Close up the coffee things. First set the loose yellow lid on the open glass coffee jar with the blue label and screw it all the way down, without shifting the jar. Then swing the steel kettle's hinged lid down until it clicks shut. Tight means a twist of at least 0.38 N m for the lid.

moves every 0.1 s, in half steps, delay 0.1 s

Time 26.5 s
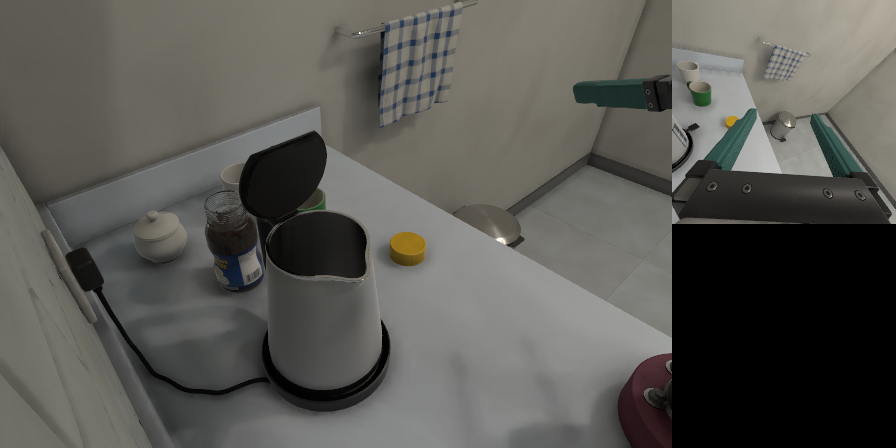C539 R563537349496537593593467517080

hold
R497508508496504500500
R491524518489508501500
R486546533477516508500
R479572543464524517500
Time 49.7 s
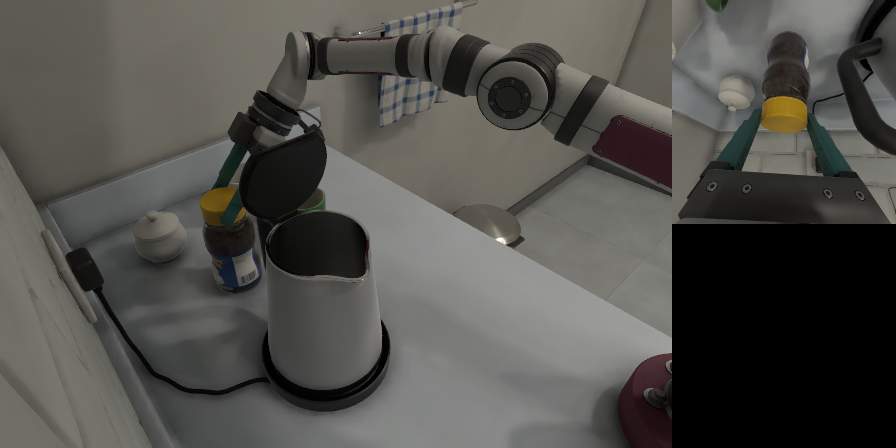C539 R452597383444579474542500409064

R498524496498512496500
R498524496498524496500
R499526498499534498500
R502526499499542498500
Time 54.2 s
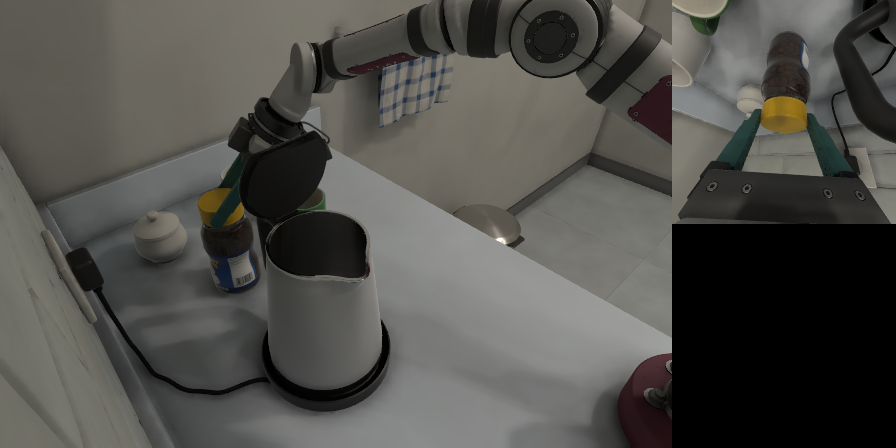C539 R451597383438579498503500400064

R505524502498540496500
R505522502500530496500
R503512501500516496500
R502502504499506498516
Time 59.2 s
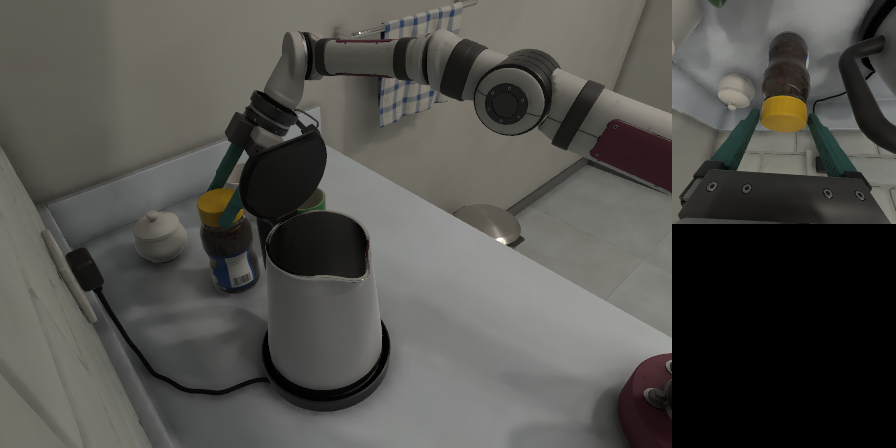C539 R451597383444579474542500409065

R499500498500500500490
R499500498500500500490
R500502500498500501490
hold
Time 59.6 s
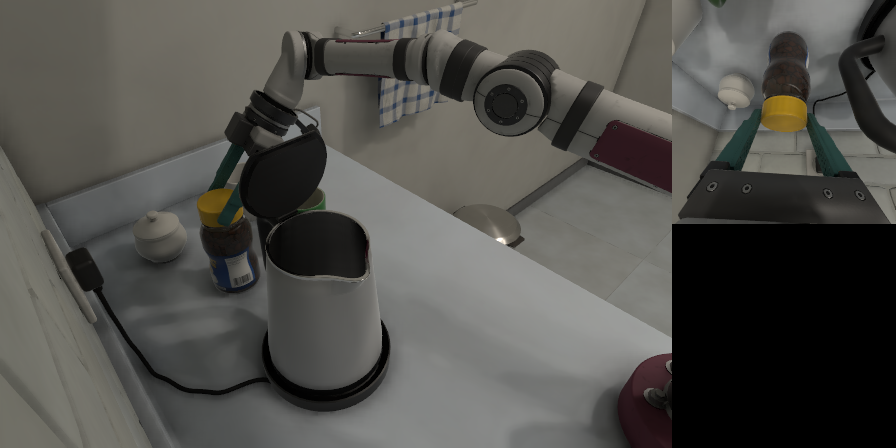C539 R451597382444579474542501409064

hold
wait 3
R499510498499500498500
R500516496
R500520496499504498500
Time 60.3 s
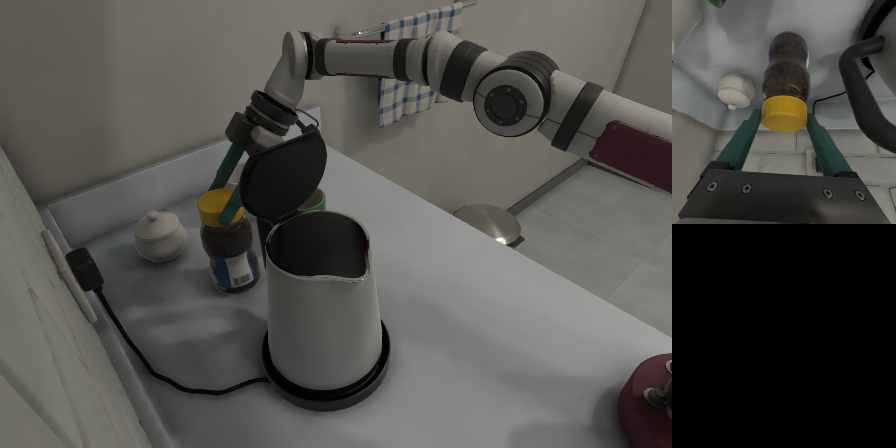C539 R451597383444579474542500409064

R500522496498506496500
R500524496498508496500
R500524496499510498500
hold
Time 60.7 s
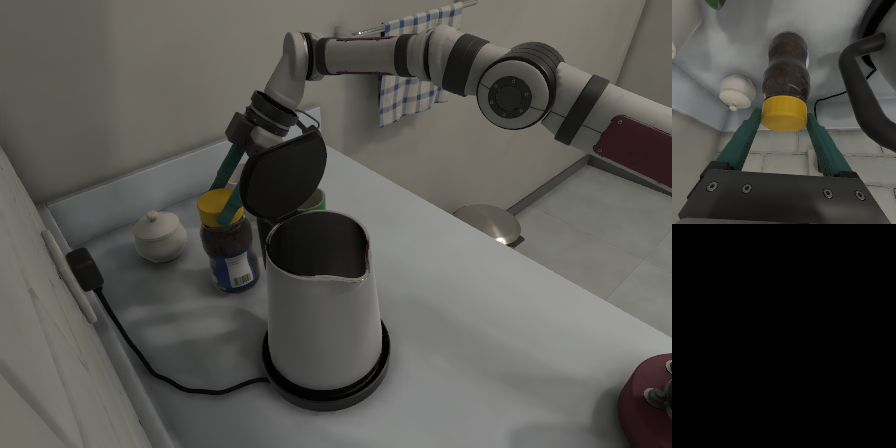C539 R451597383443579477538500408064

hold
hold
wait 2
R500528496501516497500
R501530497503530496500
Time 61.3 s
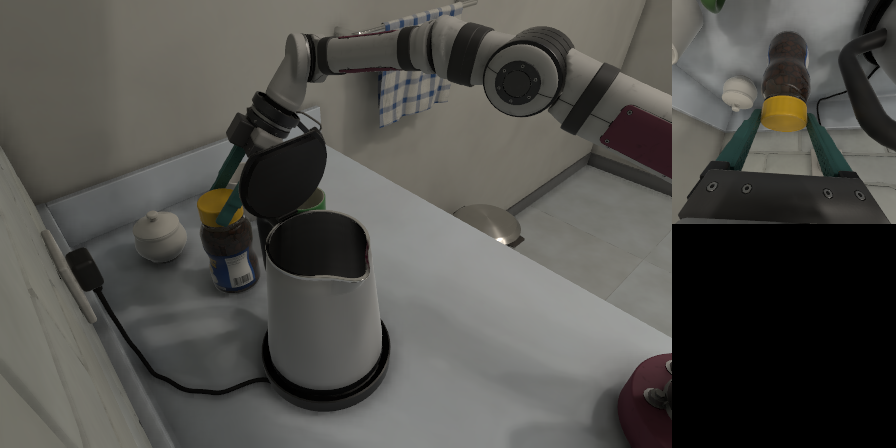C539 R451597383442578478536500407064

R501532497503526496500
R501532497502514495500
R501532497502518495500
R501532497502530495500
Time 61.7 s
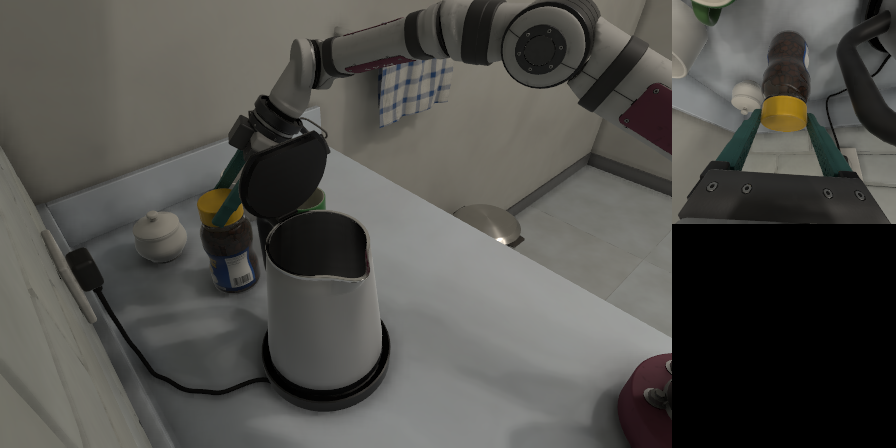C539 R451597383439578487520500402064

R503532496502524495500
hold
hold
R502532499502518495500
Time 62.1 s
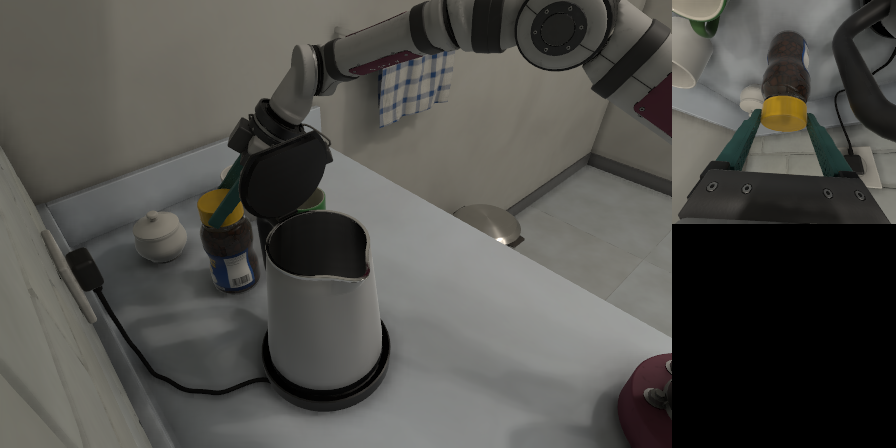C539 R451597383438578495508500400064

R502532499502532495500
R502532499502526495500
R502532499501514493500
R503534501501520493500
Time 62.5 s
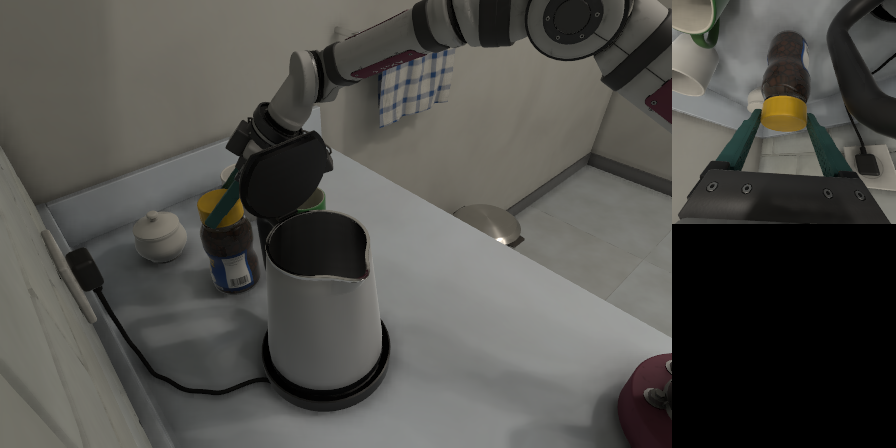C539 R451597383438578504494501400064

R504534503501532493500
R505534502501526493500
R505532502
R503518501500504496500
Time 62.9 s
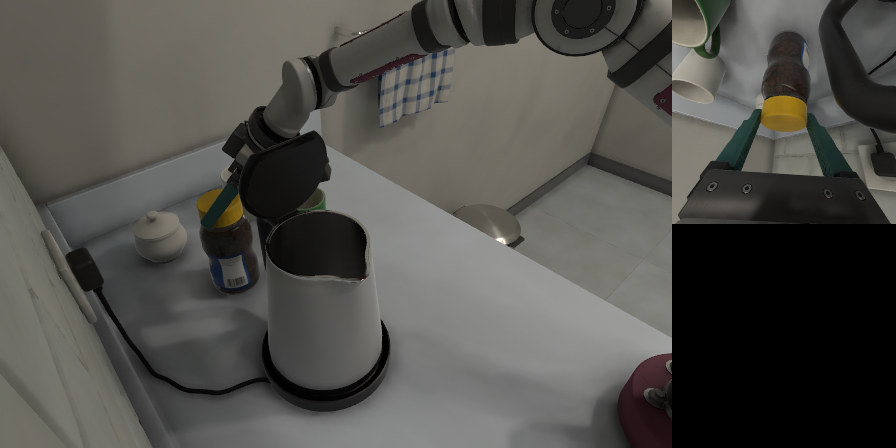C539 R451597383439578514479501402064

R501504502499500498500
R501502502499490498500
R501502502499476498500
R499502498499458498500
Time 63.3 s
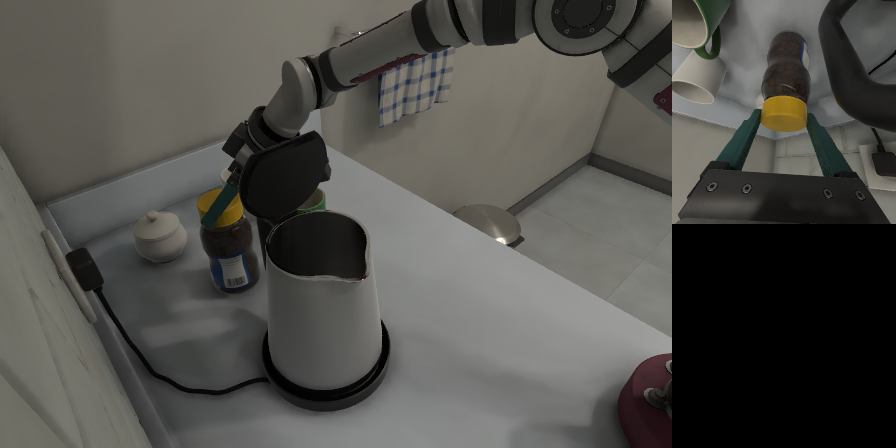C539 R451597384439578511483500401064

R500502496500446500500
R499500494500438500500
R500500496500440500500
R501500497500450500500
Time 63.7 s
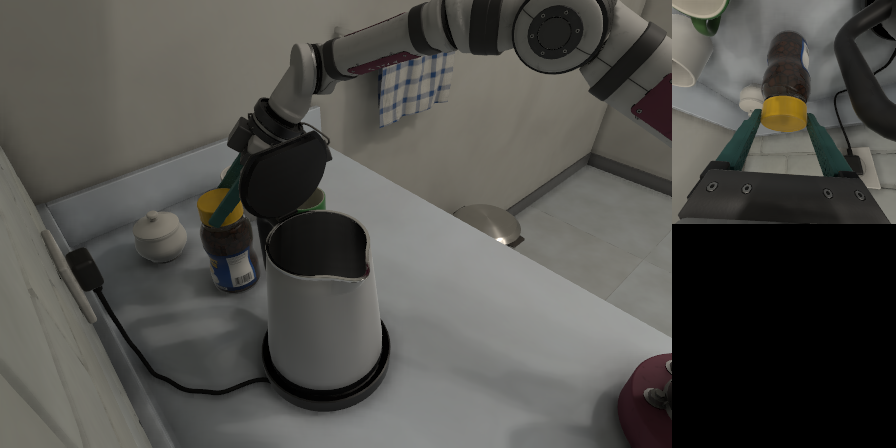C539 R450597383439578491516501401064

R501502497500464500500
R501512497500480500500
R500522496502492499500
R500526496501498497500
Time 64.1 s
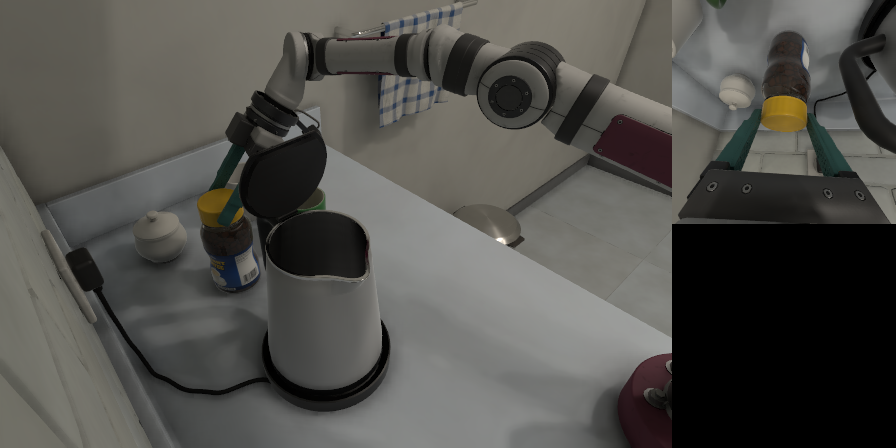C539 R451597383443578475542501409064

R499528494500502496500
R498530496500514496500
R498530496500528496500
R500530496501524497500
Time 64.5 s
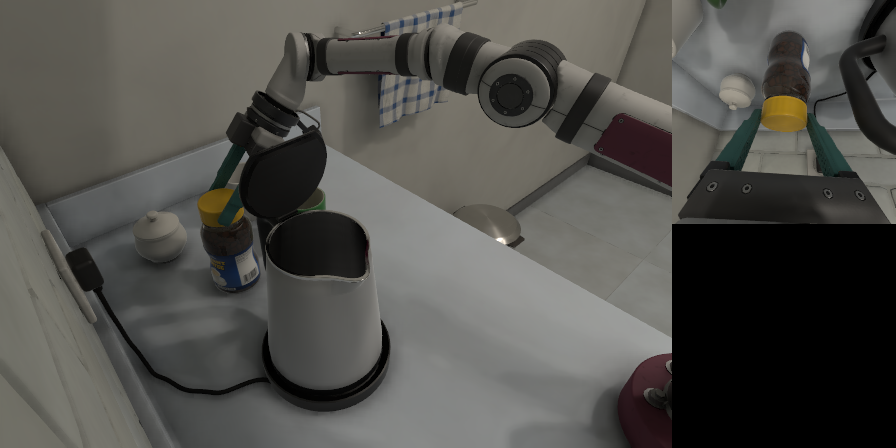C539 R451597383442578478537501407064

R501530497502514495500
R500530500502518495500
R501530502502528495500
R503530501502524495500
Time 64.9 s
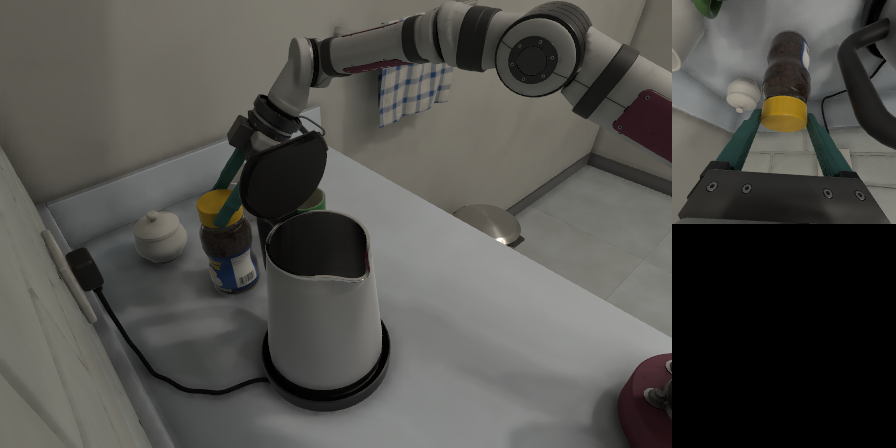C539 R450597382439578484526501404064

R504528500
R503516501500504496500
R504504503498502496516
R502500504
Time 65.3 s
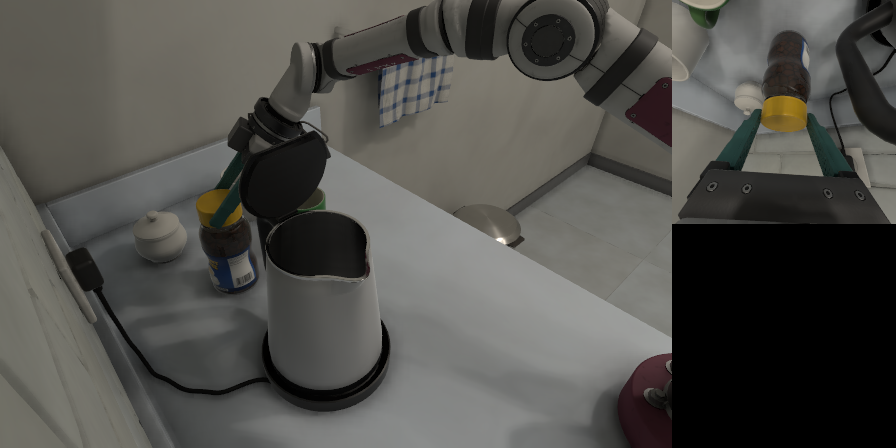C539 R450597383438578490517501401064

hold
hold
R502500499
hold
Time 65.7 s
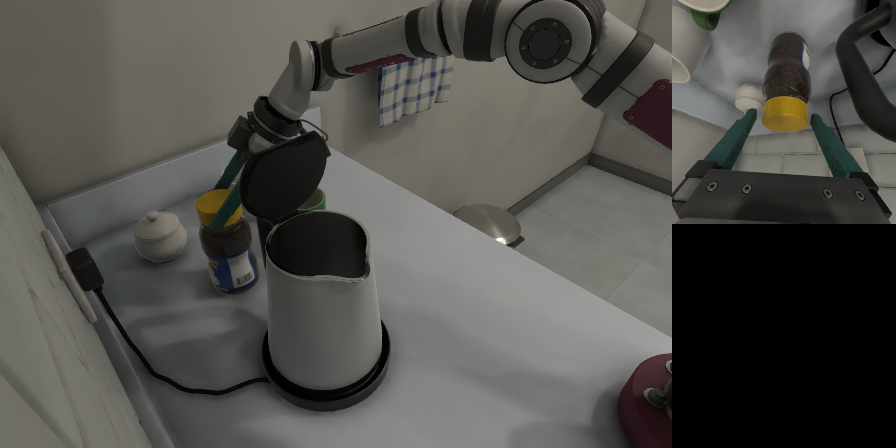C539 R450597383439579490516500401080

hold
hold
R507480501
R518458500498496501460
R535434493497488504460
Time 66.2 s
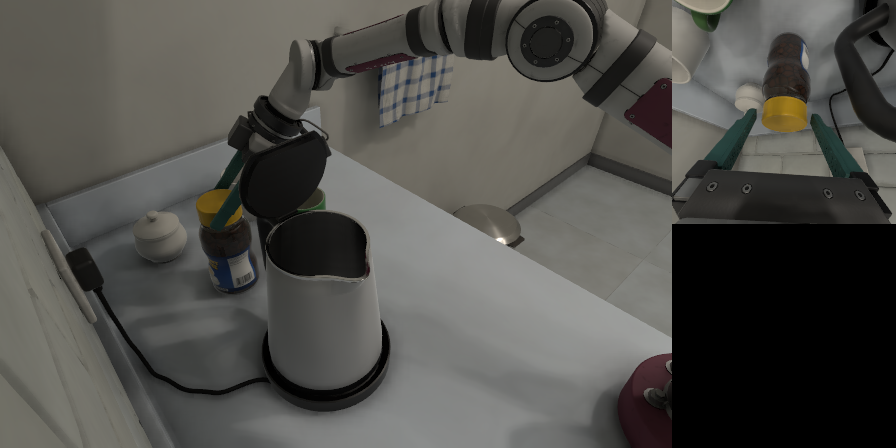C539 R451596383439579490516500401080

R551422485497480506460
R564418475496470509460
R571420467494462510460
R572424462493458513467
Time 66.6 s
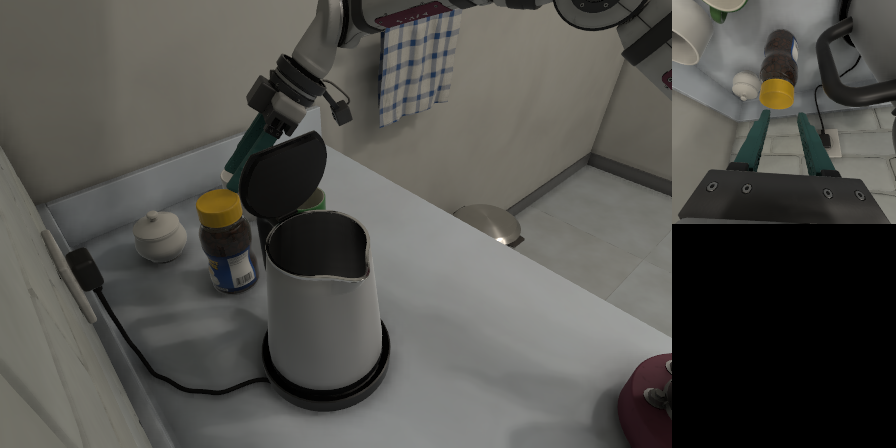C539 R462579379437575478532499405026

R574426461493458513500
R569430464493460513500
R562436467492464511500
R550450474493470508500
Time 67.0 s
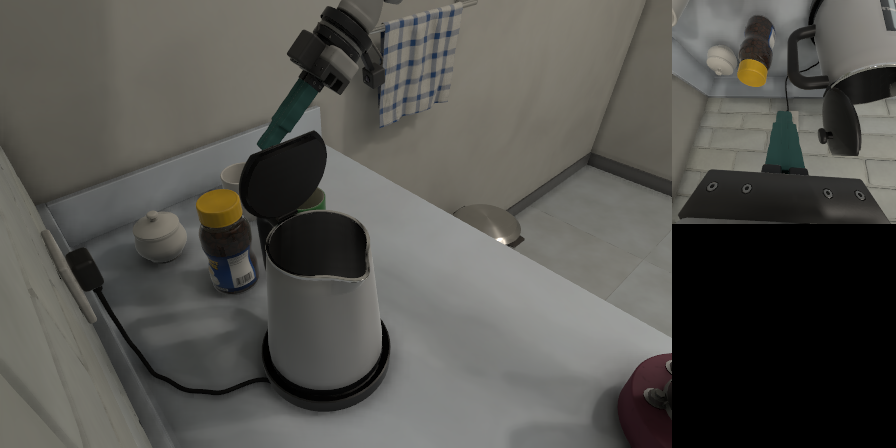C539 R475566373439569461554500416000

R535464481495478507500
R519482490
hold
hold
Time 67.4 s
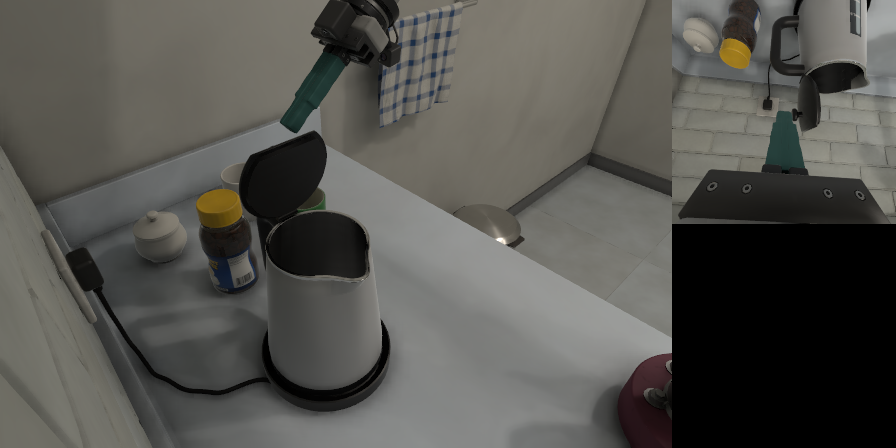C539 R483558369442564450566501425000

hold
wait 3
R498502501
hold
hold
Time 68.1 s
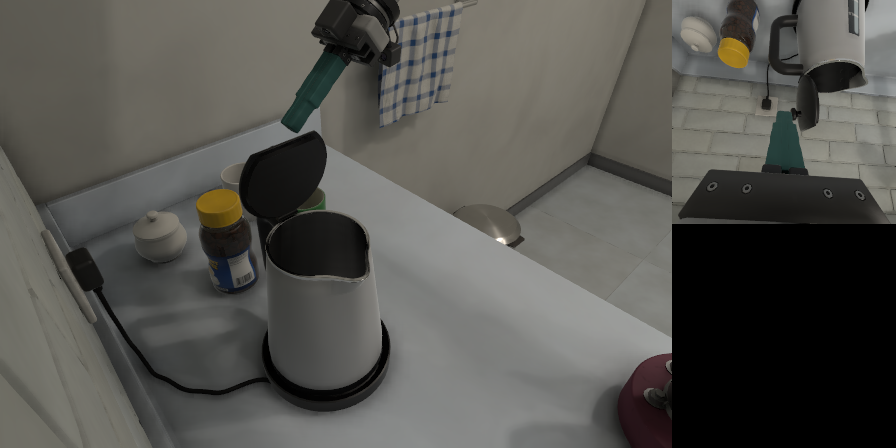C539 R483558369442564450566500425000

hold
R509506486500498500500
R516514471
R524516460
R531516456
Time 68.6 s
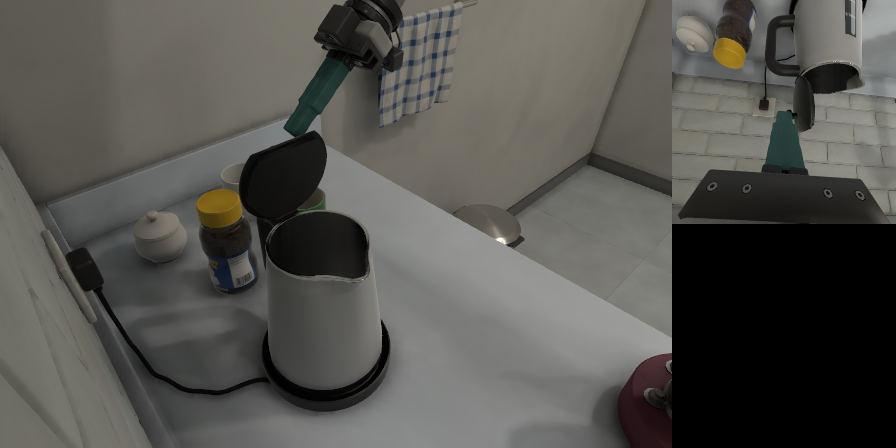C539 R484560366442564449567500425000

R535514454
R537516455
R538522457
R536528461
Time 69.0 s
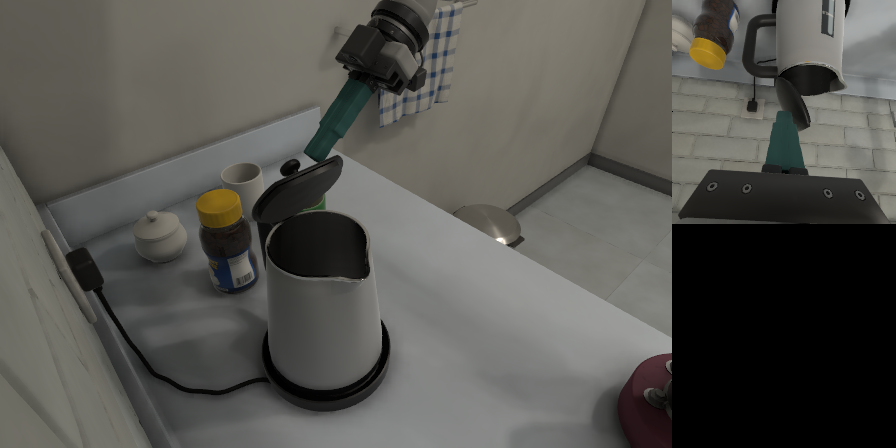C539 R492563356442564449566501425000

R531536465
R529542469
R523546474
R517544482
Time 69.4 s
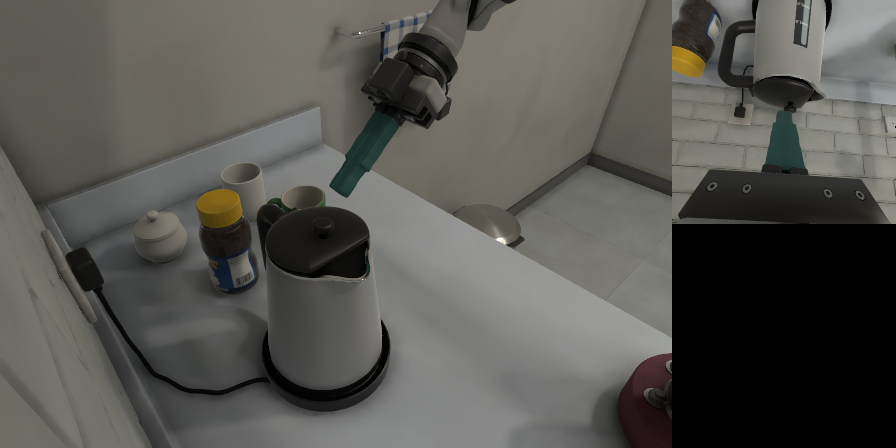C539 R498571349442564449566500425000

R510534488
R506522494
R504516498
R502512499
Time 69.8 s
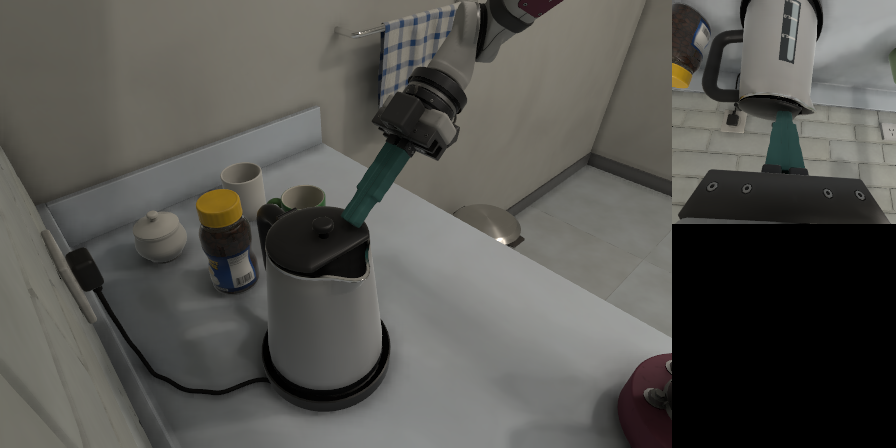C539 R500577347442564449567500425000

hold
R500506500
hold
hold
R509490509
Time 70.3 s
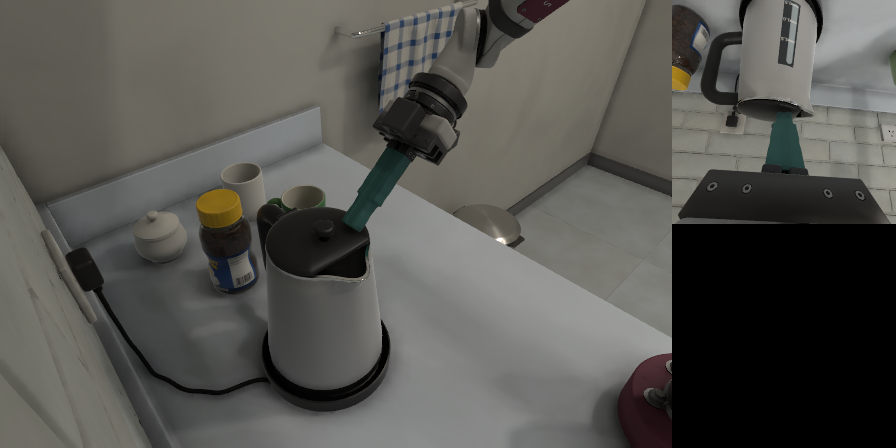C539 R500578347442564449567500425000

R520474517
R522452520
R521440518500500500540
R517432516500500500540
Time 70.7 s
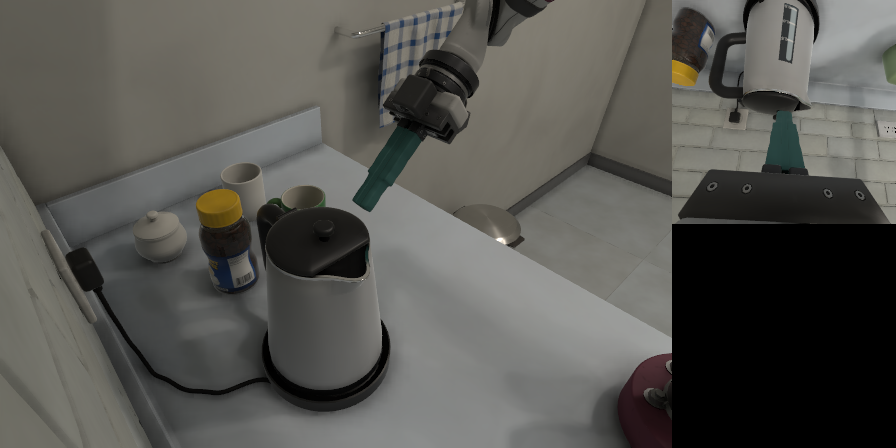C539 R504572350443564449567500425000

R513432511500500500540
R509444509499500498540
R506460506499500498540
R504478503500498500540
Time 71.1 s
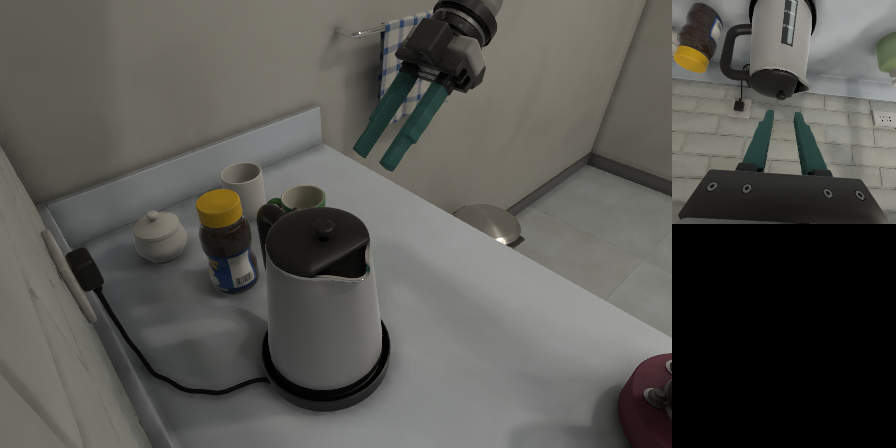C539 R507559352443565449566500425036

R500492500498498501537
hold
hold
hold
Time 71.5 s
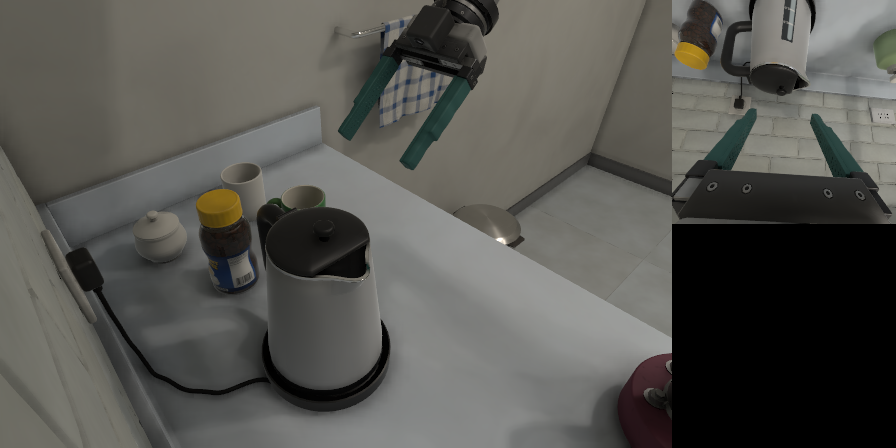C539 R507557353443564449567500426080

hold
hold
hold
hold
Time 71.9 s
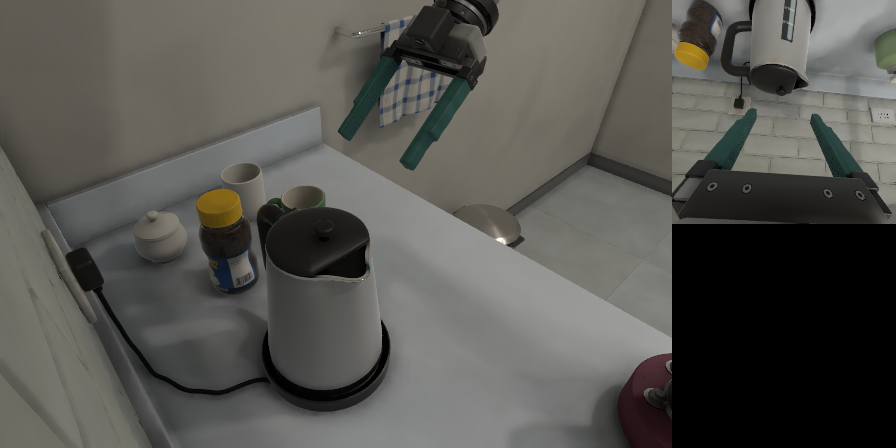C539 R507557353443564449567500426080

hold
hold
hold
hold
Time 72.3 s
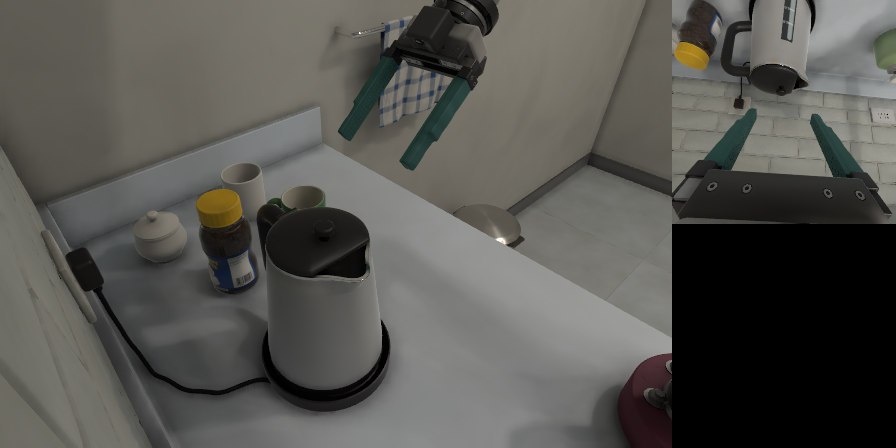C539 R507557353443564449567500426080

done
